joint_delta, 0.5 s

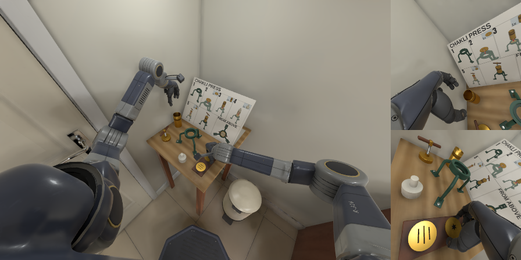R joints 9 69 -104 81 37 -52 63, 497 83 23, 0 0 -100, 86 50 0, 31, tips 15 15 125, 15 78 126, 6 43 71, -10 41 63, -21 39 57. L joints 42 69 -45 72 42 -85 12, 638 340 248, 0 0 -100, -100 -8 0, 59, tips 15 -10 124, 24 -84 125, 7 -84 125, -10 -40 66, -21 -39 60. Torso joints 591. Base. Camera 110 28 652, 64 23 -73, 33 -94 0

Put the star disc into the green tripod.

R503545527534549465486496t501502500i500497500m500500501r500500500l500500501 L500500500500500499500499t500500500i500500500m500500500r500500500l500500501 B500500500
